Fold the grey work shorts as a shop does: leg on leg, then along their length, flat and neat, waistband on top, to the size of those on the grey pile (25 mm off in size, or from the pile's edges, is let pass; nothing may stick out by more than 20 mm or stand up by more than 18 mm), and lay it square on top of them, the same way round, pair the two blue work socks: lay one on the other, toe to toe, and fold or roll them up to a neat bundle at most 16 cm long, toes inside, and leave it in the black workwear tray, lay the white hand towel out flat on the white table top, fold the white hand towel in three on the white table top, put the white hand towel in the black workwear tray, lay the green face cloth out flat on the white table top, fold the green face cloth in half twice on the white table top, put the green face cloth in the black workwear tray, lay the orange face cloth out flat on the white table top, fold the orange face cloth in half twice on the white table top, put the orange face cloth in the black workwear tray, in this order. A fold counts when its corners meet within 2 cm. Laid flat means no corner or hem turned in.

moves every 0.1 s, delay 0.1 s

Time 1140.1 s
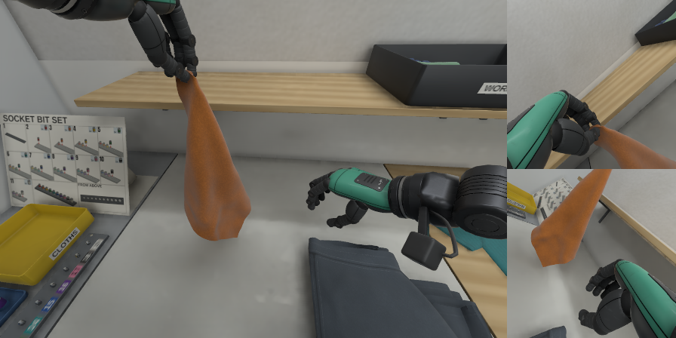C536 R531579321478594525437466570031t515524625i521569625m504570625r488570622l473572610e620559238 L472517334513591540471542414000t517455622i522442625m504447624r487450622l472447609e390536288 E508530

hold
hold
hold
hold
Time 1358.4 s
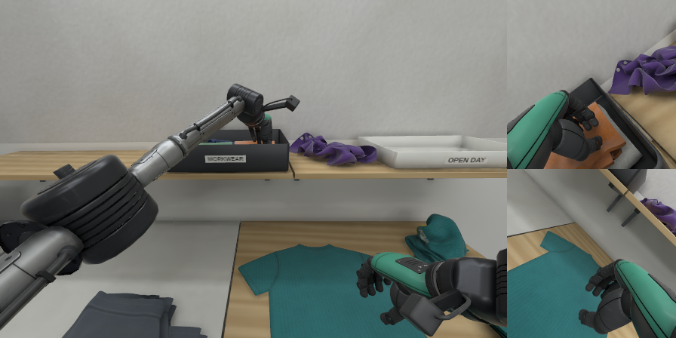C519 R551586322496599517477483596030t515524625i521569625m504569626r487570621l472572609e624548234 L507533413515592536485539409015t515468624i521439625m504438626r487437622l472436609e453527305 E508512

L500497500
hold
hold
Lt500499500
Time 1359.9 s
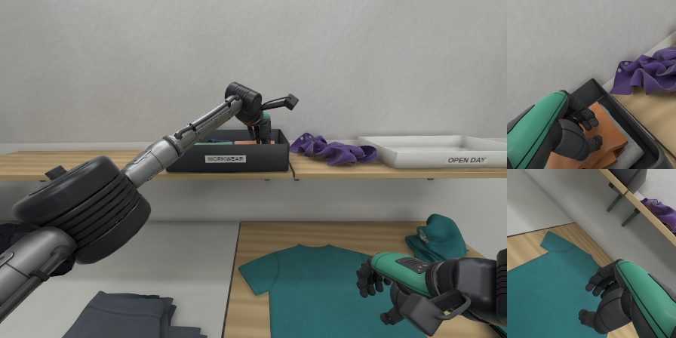C519 R551586322496599517477483596030t515524625i521569625m504569626r487570621l472572609e624548234 L506532412515592537485539409014t515468624i521439625m504438626r487437622l472436609e450528306 E508512

hold
hold
L500497500499501500500
L500495500
L501496502
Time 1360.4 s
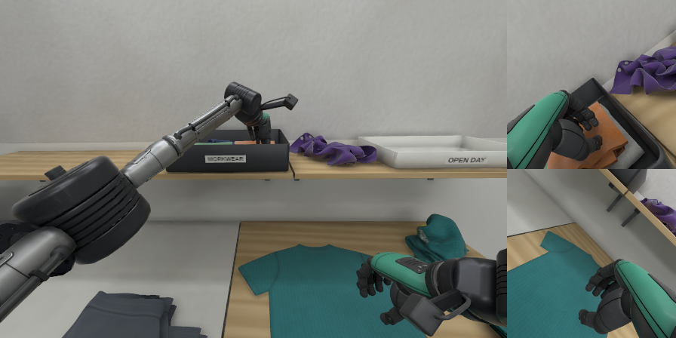C519 R551586322496599517477483596030t515524625i521569625m504569626r487570621l472572609e624548234 L506532412515592537485539409014t515468624i521439625m504438626r487437622l472436609e450527306 E508512

L502498504
L504499505
L504499504
L502501502
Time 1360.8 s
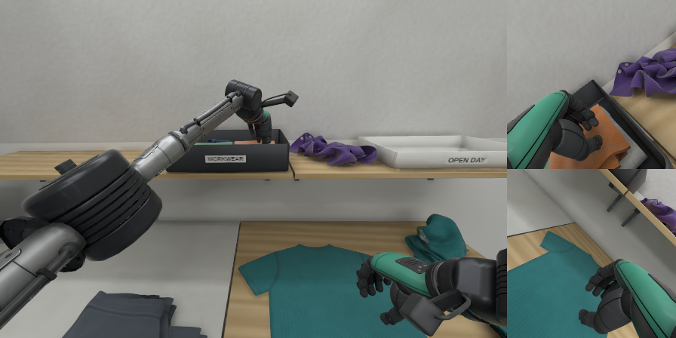C519 R551586322496599517477483596030t515524625i521569625m504569626r487570621l472572609e624548234 L507531413515592536484538409014t515468624i521439625m504438626r487437622l472436609e456525304 E508512

L500502501
L499503500
L500503500
L500503500
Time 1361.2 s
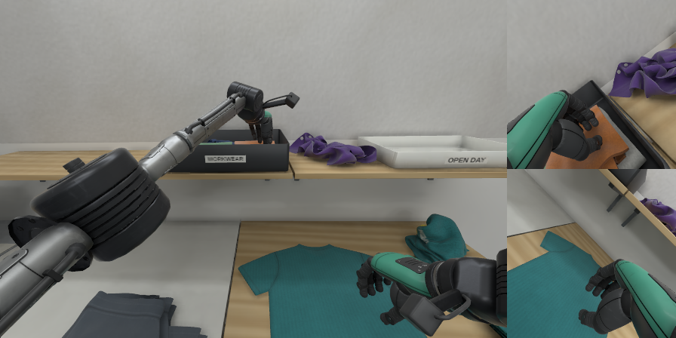C519 R551586322496599517477483596030t515524625i521569625m504569626r487570621l472572609e624548234 L507532414515592536484538409014t515468624i521439625m504438626r487437622l472436609e457525304 E508512

hold
hold
hold
L499499499
L498499499
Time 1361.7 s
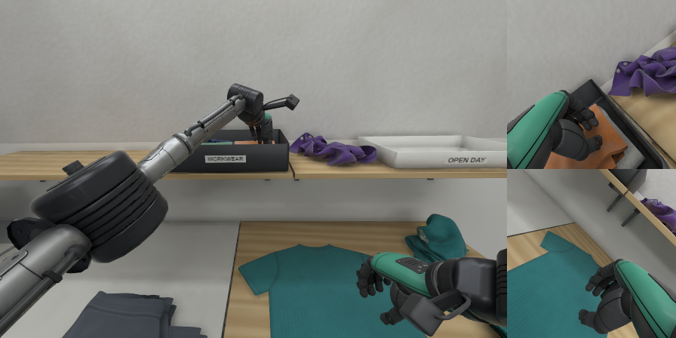C519 R551586322496599517477483596030t515524625i521569625m504569626r487570621l472572609e624548234 L507533414515592536484538409014t515468624i521439625m504438626r487437622l472436609e456526304 E508512

L497500499
L497500498501499500500
L497499498
L498499498
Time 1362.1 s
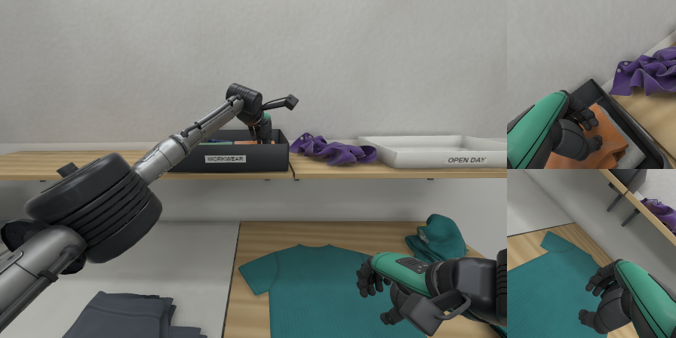C519 R551586322496599517477483596030t515524625i521569625m504569626r487570621l472572609e624548234 L506533414515592537485539409014t515468624i521439625m504438626r487437622l472436609e453527305 E508512

hold
hold
hold
L500501500
hold
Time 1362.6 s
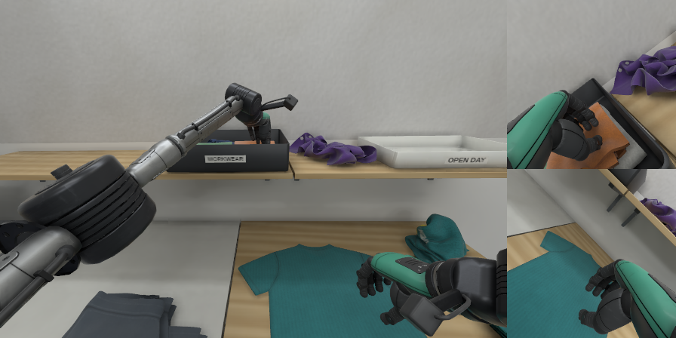C519 R551586322496599517477483596030t515524625i521569625m504569626r487570621l472572609e624548234 L506532413515592537485539409014t515468624i521439625m504438626r487437622l472436609e452527305 E508512

hold
Lt500501500
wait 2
L499500499
L498500498
L497500498
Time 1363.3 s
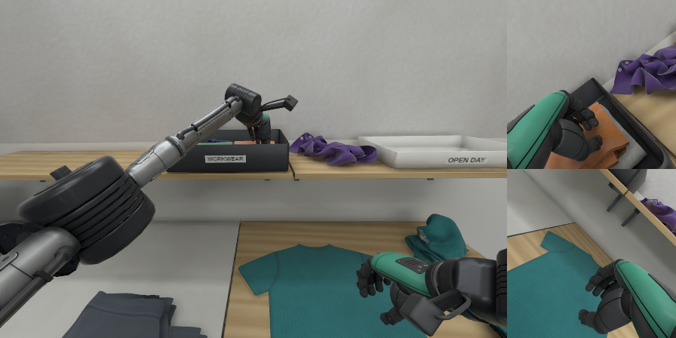C519 R551586322496599517477483596030t515524625i521569625m504569626r487570621l472572609e624548234 L506533413515592537485539409014t515468624i521439625m504438626r487437622l472436609e451528306 E508512

L497500498
L498500498t500501500
L498500498
hold
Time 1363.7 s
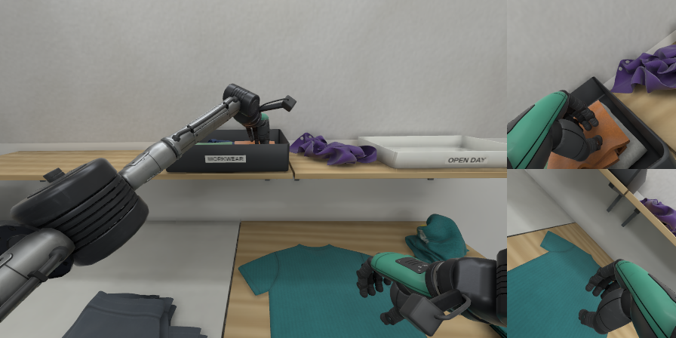C519 R551586322496599517477483596030t515524625i521569625m504569626r487570621l472572609e624548234 L505533412515592537485539409014t515468624i521439625m504438626r487437622l472436609e449528306 E508512

hold
hold
L499496500
L499492499
L500490499
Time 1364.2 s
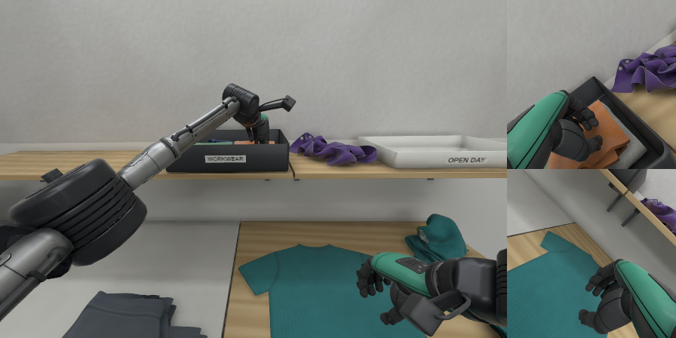C519 R551586322496599517477483596030t515524625i521569625m504569626r487570621l472572609e624548234 L505532412515592537485539409015t515468624i521439625m504438626r487437622l472436609e449528306 E508512

L499491499
L495490499499499501500
L490490498498497502500
L489489497498497502500
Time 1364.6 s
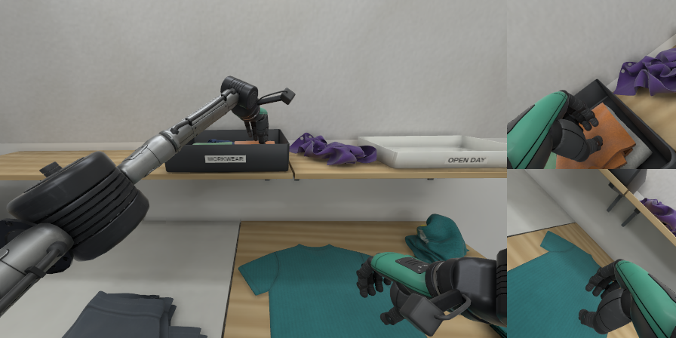C519 R551586322496599517477483596030t515524625i521569625m504569626r487570621l472572609e624548234 L503529412514592537485539409015t515468624i521439625m504438626r487437622l472436609e450526305 E508512

L488491498498497502500
L488494498498497503500
L487498498499497503500
L486499498499498502500
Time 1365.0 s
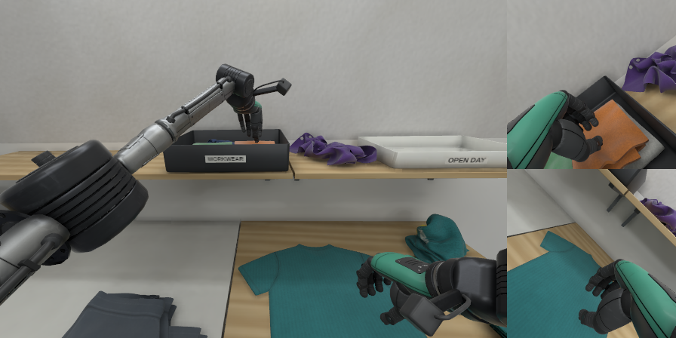C519 R551586322496599517477483596030t515524625i521569625m504569626r487570621l472572609e624548234 L498525411509593534488535407015t515469624i521439625m504438626r487437622l472436609e451523305 E508512

L487499498499498502500
L487500498498498503500
L489499497499498503500
L493499498
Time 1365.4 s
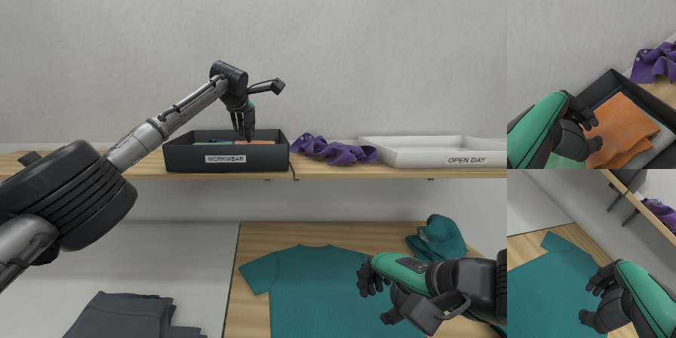C519 R551586322496599517477483596030t515524625i521569625m504569626r487570621l472572609e624548234 L492525410505594533490533406015t515469624i521439625m504438626r487437622l472436609e447523305 E508512

hold
L499500500499500500500
hold
hold
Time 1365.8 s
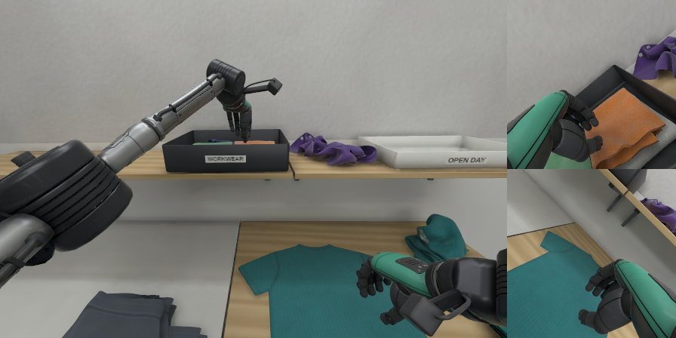C519 R551586322496599517477483596030t515524625i521569625m504569626r487570621l472572609e624548234 L490525409503595532491532406015t515469624i521439625m504438626r487437622l472436609e446523305 E508512

L501501500
L500503500
L500505500
L500505500
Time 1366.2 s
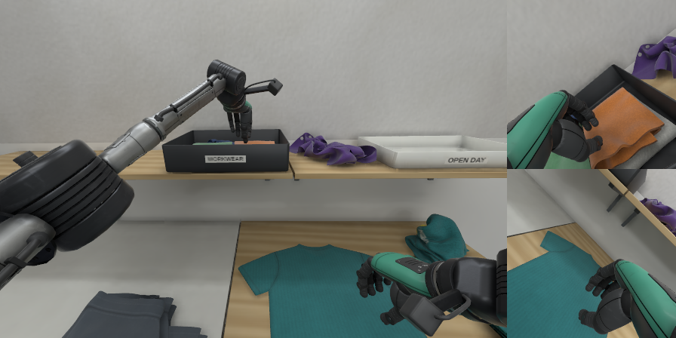C519 R551586322496599517477483596030t515524625i521569625m504569626r487570621l472572609e624548234 L491526409503595532491532406015t515469624i521439625m504438626r487437622l472436609e446523305 E508512

L500505500
L500504500
L501504500
L501504500501499500500
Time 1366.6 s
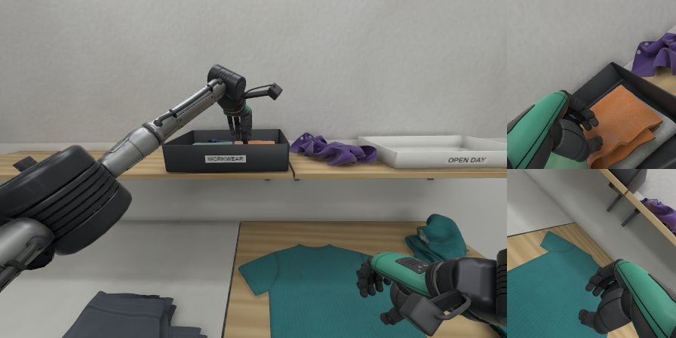C519 R551586322496599517477483596030t515524625i521569625m504569626r487570621l472572609e624548234 L491528410503595532491532406015t515469624i521439625m504438626r487437622l472436609e444524305 E508512

L500504500
L499504500500500500500
hold
hold
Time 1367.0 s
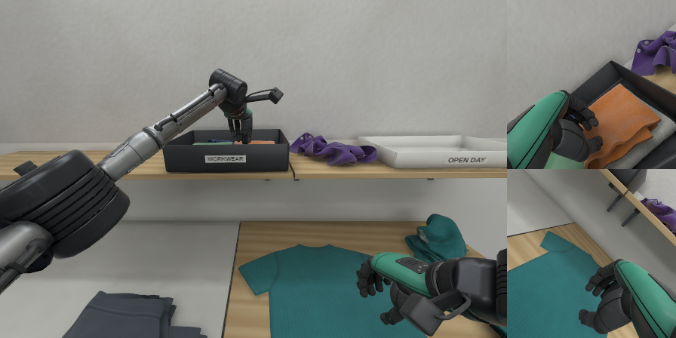C519 R551586322496599517477483596030t515524625i521569625m504569626r487570621l472572609e624548234 L491530410503594533491533406015t515469624i521439625m504438626r487437622l472436609e443526306 E508512

hold
L499500499
L498500499
L497500500
L497500500
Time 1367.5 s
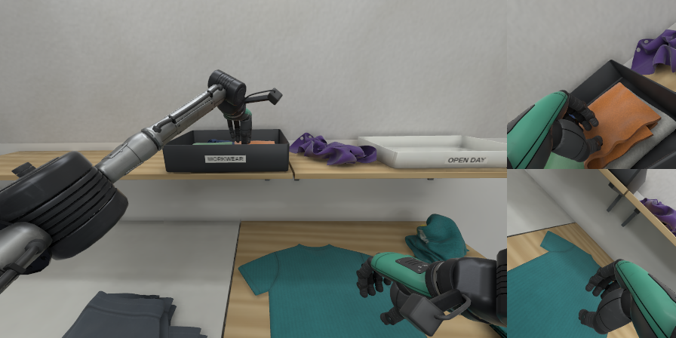C519 R551586322496599517477483596030t515524625i521569625m504569626r487570621l472572609e624548234 L490530410503594533491533406015t515469624i521439625m504438626r487437622l472436609e442526306 E508512

L497500500
L497500499
L497500499
L497500500e496497499
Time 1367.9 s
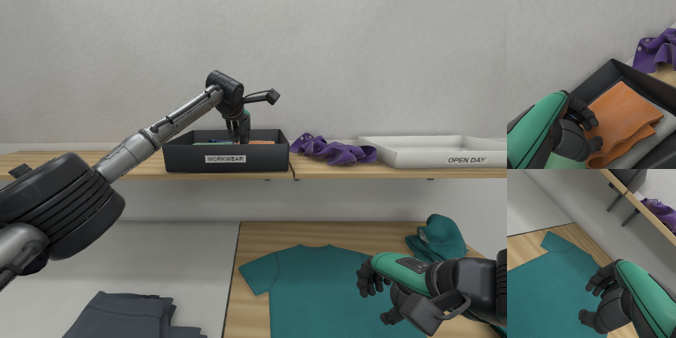C519 R551586322496599517477483596030t515524625i521569625m504569626r487570621l472572609e624548234 L489530410503594533491533406015t515469624i521439625m504438626r487437622l472436609e441527306 E508512

hold
hold
hold
hold
L498500500
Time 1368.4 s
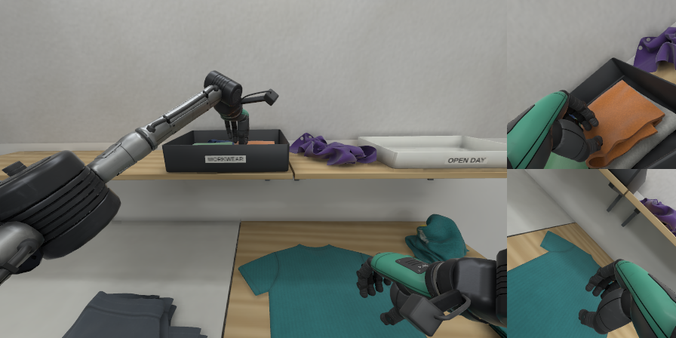C519 R551586322496599517477483596030t515524625i521569625m504569626r487570621l472572609e624548234 L488530410503594533491533406015t515468624i521439625m504438626r487437622l472436609e440526306 E508512

L497500500
L497500500
L497500500
L497500500
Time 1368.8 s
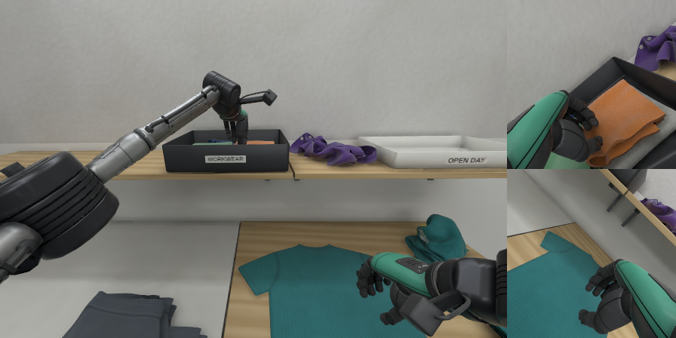C519 R551586322496599517477483596030t515524625i521569625m504569626r487570621l472572609e624548234 L487530410503594533491533406015t515468624i521439625m504438626r487437622l472436609e440526306 E508512

L497500500500501500500
L497500499
L497500500
hold
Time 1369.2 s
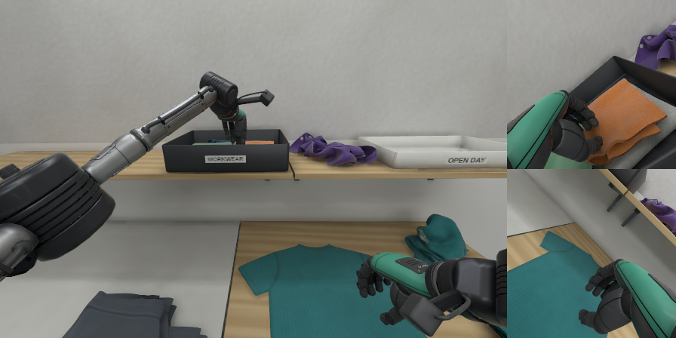C519 R551586322496599517477483596030t515524625i521569625m504569626r487570621l472572609e624548234 L486531410503594533490533406015t515468624i521439625m504438626r487437622l472436609e438527306 E508512

hold
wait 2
L500497499
L500495499
L501494499
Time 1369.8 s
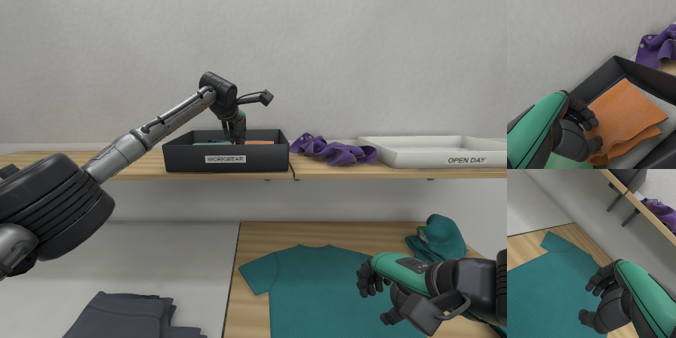C519 R551586322496599517477483596030t515524625i521569625m504569626r487570621l472572609e624548234 L486530410503594533491533406015t515468624i521439625m504438626r487437622l472436609e438526306 E508512

L501495500499499500500
L501495500
L501495499
L503493499
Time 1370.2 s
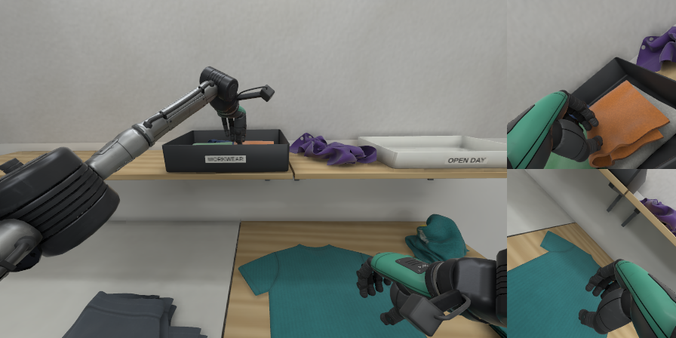C519 R551586322496599517477483596030t515524625i521569625m504569626r487570621l472572609e624548234 L486528410503595532491532406015t515469624i521439625m504438626r487437622l472436609e441525306 E508512

L504493499
L506493499
L506493499
L504495499
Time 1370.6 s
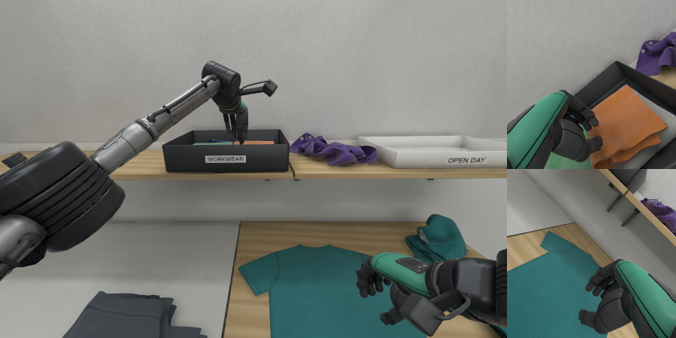C519 R551586322496599517477483596030t515524625i521569625m504569626r487570621l472572609e624548234 L488526409503595532491532406015t515469624i521439625m504438626r487437622l472436609e443523305 E508512

hold
hold
L503494495500500501500t500501500i500498500m500499499r500499500l500498500
L506488489499500501500t500503500i500496500m500497499r500497500l500497500
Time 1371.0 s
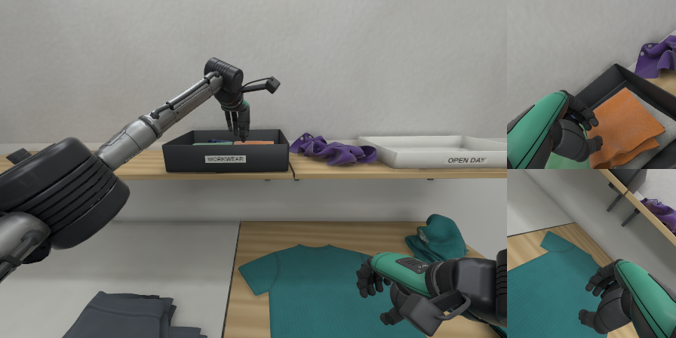C519 R551586322496599517477483596030t515524625i521569625m504569626r487570621l472572609e624548234 L489524409503595532491532406015t515469624i521439625m504438626r487437622l472436609e445522305 E508512

L507485486l500497500
L506487486498500500500t500503500i500497500m500497500r500497500l500498500
L505491489t500504500i500497500m500497500r500497500l500497500
L504497492498500500500t500503500
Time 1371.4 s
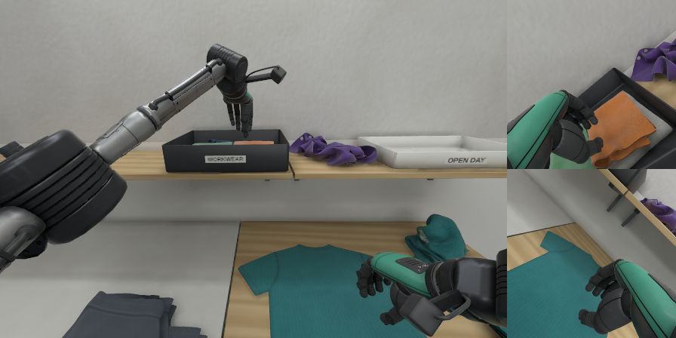C519 R551586322496599517477483596030t515524625i521569625m504569626r487570621l472572609e624548234 L492519404502595530491530405021t515471624i521435625m504435625r487434622l472433609e445520304 E508512

L503500493497500499500t500504500i500496500m500496500r500496500l500495500
L504500493l500497500
L504499493498500500500t500505500i500495500m500495500r500495500l500495500
L503500492498500500500t500503500i500497500m500497500r500498500l500498500
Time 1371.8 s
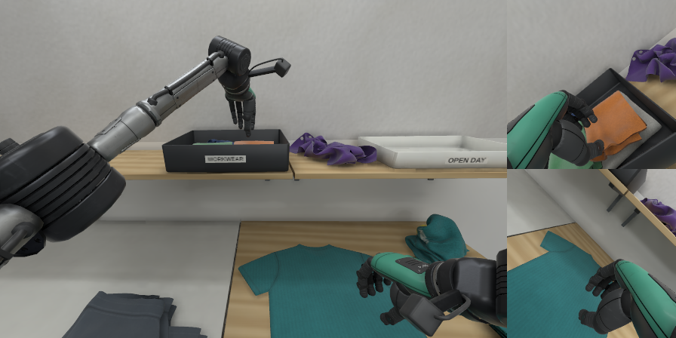C519 R551586322496599517477483596030t515524625i521569625m504569626r487570621l472572609e624548234 L494518401503596527491528404030t515475624i521431625m504431625r487430622l472428609e444519304 E508512

L504499492498500499500t500505500i500495500m500495500r500495500l500495500
L503500493498500499500t500503500i500498500m500498500r500498500l500498500
L504499493498500500500t500505500i500495500m500495500r500495500l500495500
L503500492498500500500t500503500i500498500m500498500r500498499l500498500
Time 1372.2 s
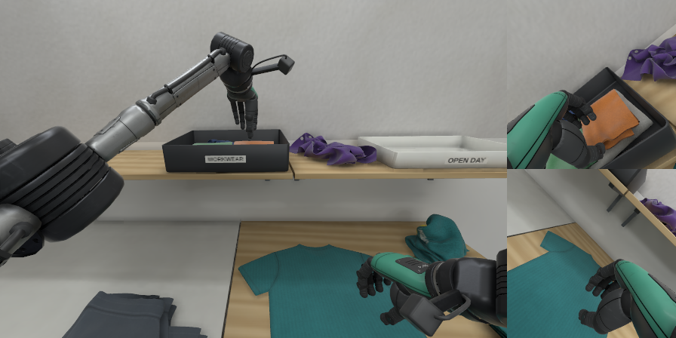C519 R551586322496599517477483596030t515524625i521569625m504569626r487570621l472572609e624548234 L495518397504597525492525404039t515480624i521426625m504426625r487426622l472424609e444519304 E508512

L504499492498500499500t500505500i500495500m500495500r500494499l500494500
L503500493498500499500t500502500i500498500m500498500r500498500l500498500
L503499493498500500500t500506500i500494500m500494500r500494500l501495500
L503500492498500500500t500502500i500498500m500498500r500498500l500498500
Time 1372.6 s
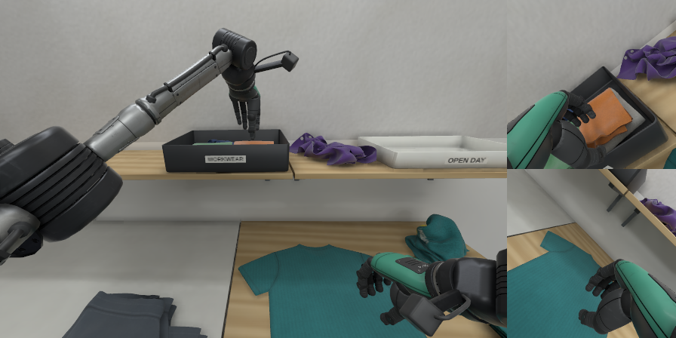C519 R551586322496599517477483596030t515524625i521569625m504569626r487570621l472572609e624548234 L497518394505597522492522403048t515485624i521422625m504422625r487421621l472419609e443519304 E508512

L504499492498500499500t500506500i500494500m500494500r500494500l501496500
L504500493498500499500t500502500i500498500m500498500r500498500l500498500
L504499493498500500500t500506500i500494500m500494500r500494500l500495500
L503500492498500500500t501502500i500498500m500498500r500499500l500498500
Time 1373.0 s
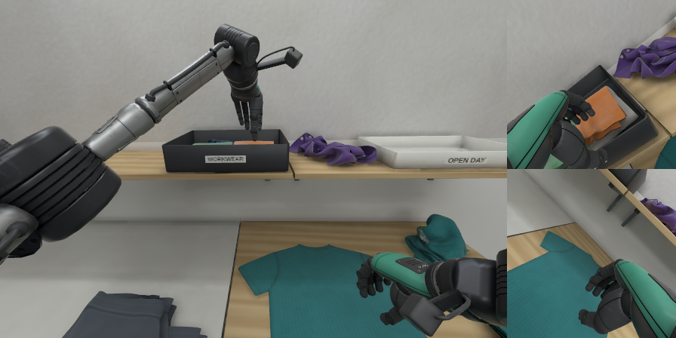C519 R551586322496599517477483596030t515524625i521569625m504569626r487570621l472572609e624548234 L499518391506598519492520402058t514489624i521417625m504417625r487416622l473415609e443519304 E508512

L503499492498500499500t501506500i500494500m500494500r500494500l500495499
L503500493498500499500
L502499496t500504500
hold
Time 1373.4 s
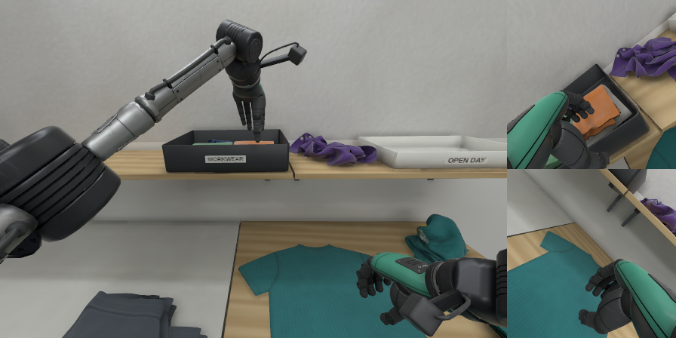C519 R551586322496599517477483596030t515524625i521569625m504569626r487570621l472572609e624548234 L500518387506598516492517402068t515494624i521411625m504411625r487411622l472409609e443519304 E508512

hold
hold
L501507499497499500500
L502515497495499499500e499503501
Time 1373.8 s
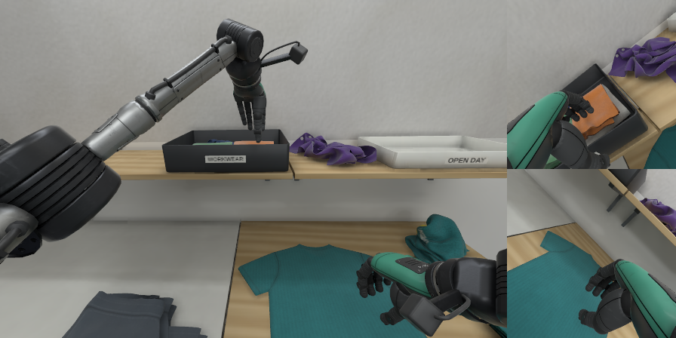C519 R551586322496599517477483596030t515524625i521569625m504569626r487570621l472572609e624548234 L500518387506599516492516402071t515496624i521410625m504410625r487410622l472408608e443519304 E508512

L503519497495499499500
L502518498495499499500
L503517497495500499500
L503517497495500499500
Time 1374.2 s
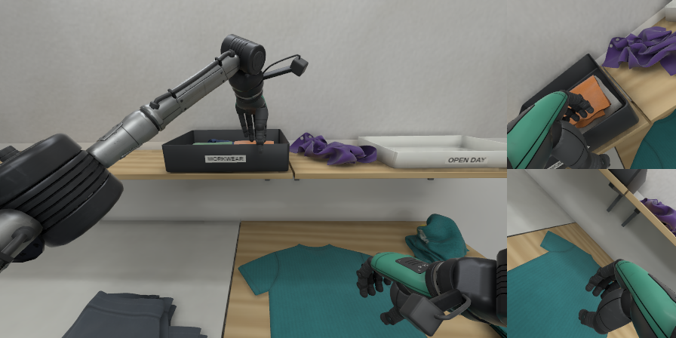C519 R551586322496599517477483596030t515524625i521569625m504569626r487570621l472572609e624548234 L502526386508599508494508401071t515496624i521410625m504410625r487410622l472408608e443521304 E508512

L501513498497499499500
L500509498
L499508499
L500507499
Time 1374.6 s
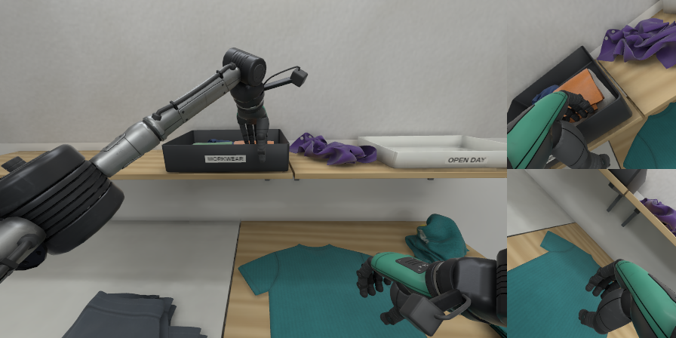C519 R551586322496599517477483596030t515524625i521569625m504569626r487570621l472572609e624548234 L502532385509600504495505400071t515496624i521410625m504410625r487410622l472408608e442524305 E508512

L500507499
L500508499
L499508499
L500507499
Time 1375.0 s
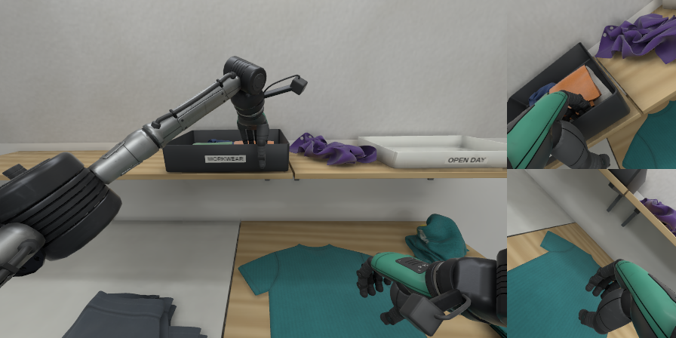C519 R551586322496599517477483596030t515524625i521569625m504569626r487570621l472572609e624548234 L502535385509600504495505400071t515496624i521410625m504410625r487410622l472408608e440527306 E508512

L500504501
L500501502
L501500503
L502500503
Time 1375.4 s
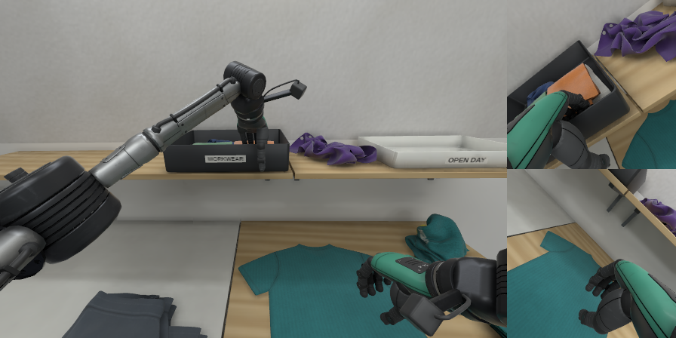C519 R551586322496599517477483596030t515524625i521569625m504569626r487570621l472572609e624548234 L502537385509600504495505400071t515496624i521410625m504410625r487410622l472408608e440528306 E508512

L502499503
L501499503
L501499502
L502500502
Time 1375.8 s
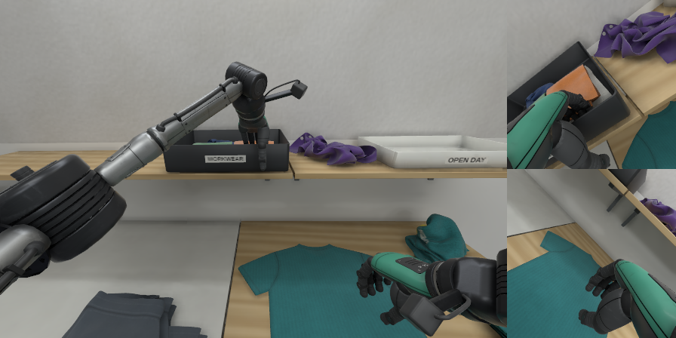C519 R551586322496599517477483596030t515524625i521569625m504569626r487570621l472572609e624548234 L503537387509600504495505400071t515496624i521410625m504410625r487410622l472408608e442527306 E508512

L502500502
L502499502
L501499503
L501499503
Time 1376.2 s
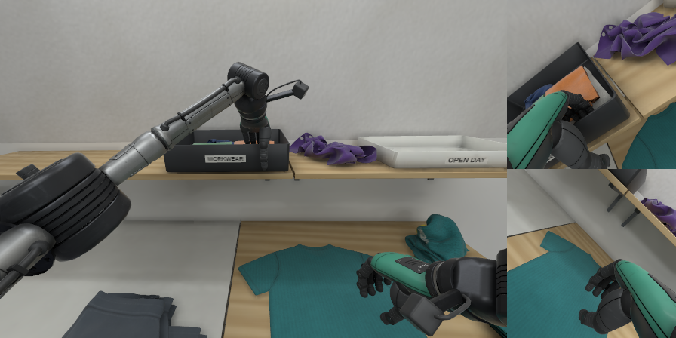C519 R551586322496599517477483596030t515524625i521569625m504569626r487570621l472572609e624548234 L504537387509600504494505400071t515496624i521410625m504410625r487410622l472408608e443527306 E508512

hold
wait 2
L501500500
L502500500
L502500500
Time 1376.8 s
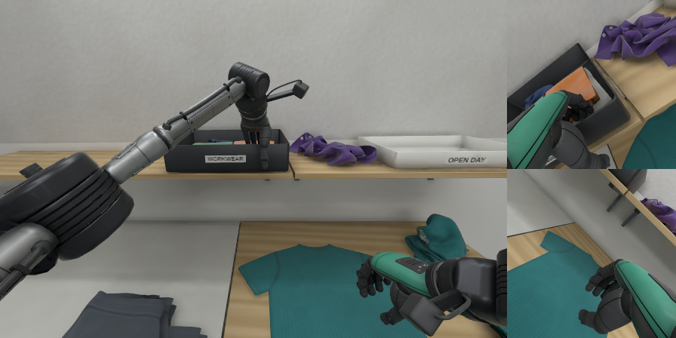C519 R551586322496599517477483596030t515524625i521569625m504569626r487570621l472572609e624548234 L504537388509600504495505400071t515496624i521410625m504410625r487410622l472408608e445526306 E508512

L502500500501501500500
L503500500
L502500501
L502499501
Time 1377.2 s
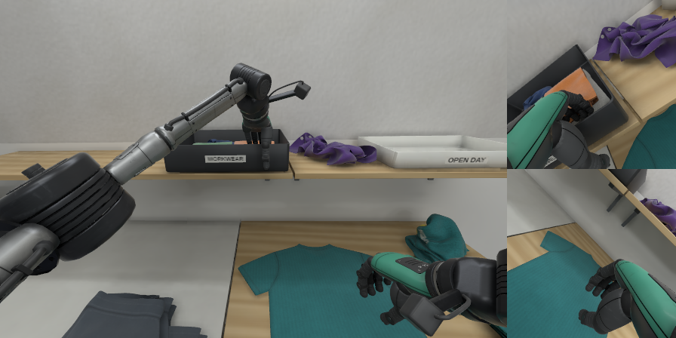C519 R551586322496599517477483596030t515524625i521569625m504569626r487570621l472572609e624548234 L505537388509599505494505400071t515496624i521410625m504410625r487410622l472408608e445527306 E508512

L502499500
hold
hold
hold
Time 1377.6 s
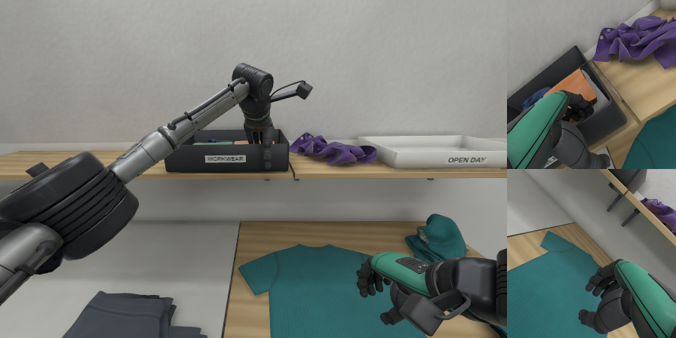C519 R551586322496599517477483596030t515524625i521569625m504569626r487570621l472572609e624548234 L506537389509600505494505400071t515496624i521410625m504410625r487410622l472408608e446526306 E508512

L499499498500500499500
L498498496
L498497496
L498496496
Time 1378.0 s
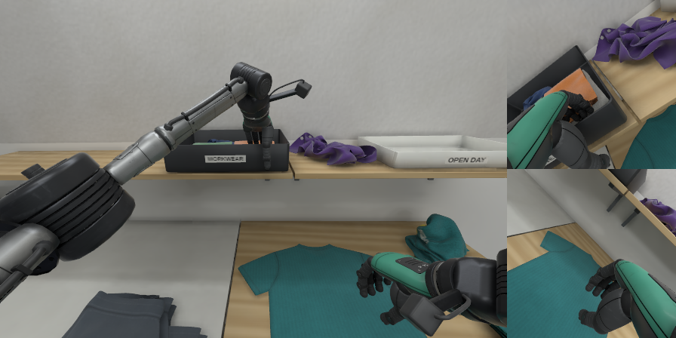C519 R551586322496599517477483596030t515524625i521569625m504569626r487570621l472572609e624548234 L505537388509599505494506400071t515496624i521410625m504410625r487410622l472408608e445527306 E508512

L497493496
L496489498
L495487498
L496487498
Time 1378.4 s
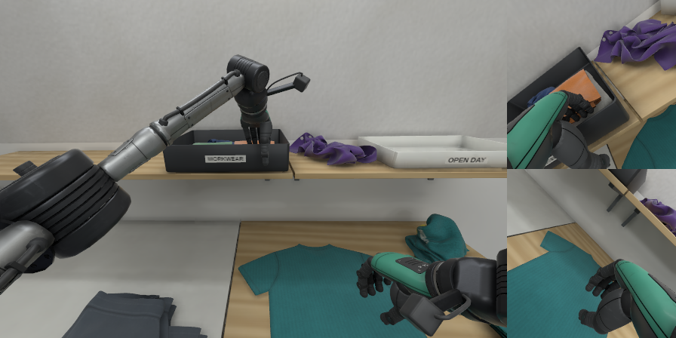C519 R551586322496599517477483596030t515524625i521569625m504569626r487570621l472572609e624548234 L504533386510599505494506400071t515496624i521410625m504410625r487410622l472408608e444526306 E508512

L496487498
L496487498
L497492499
L499497500
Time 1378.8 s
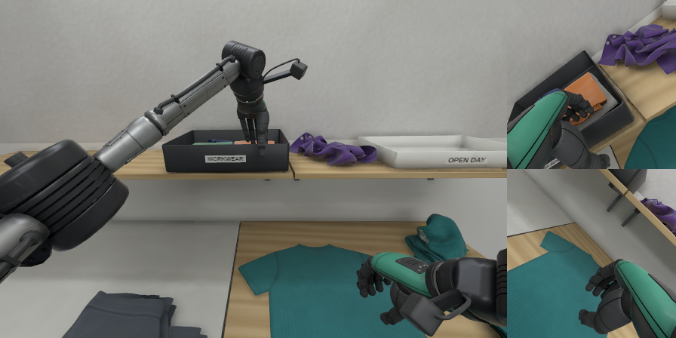C519 R551586322496599517477483596030t515524625i521569625m504569626r487570621l472572609e624548234 L502528386510599505494506400071t515496624i521410625m504410625r487410622l472408608e444523305 E508512

hold
hold
L501506500e497500501
L503511500
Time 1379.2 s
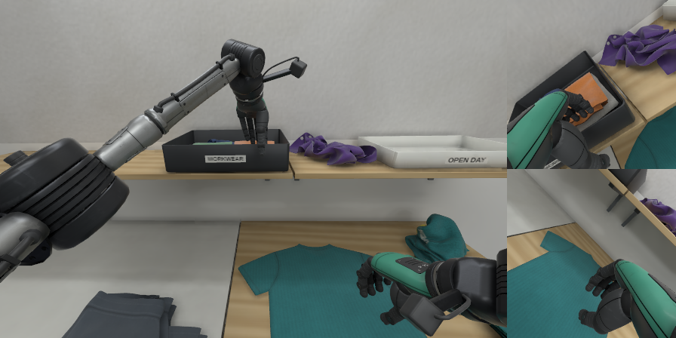C519 R551586322496599517477483596030t515524625i521569625m504569626r487570621l472572609e624548234 L502528386510599505494506400071t515496624i521410625m504410625r487410622l472408608e444522305 E508512

L503513501500499500500
L502512501
L501511501
L501509501
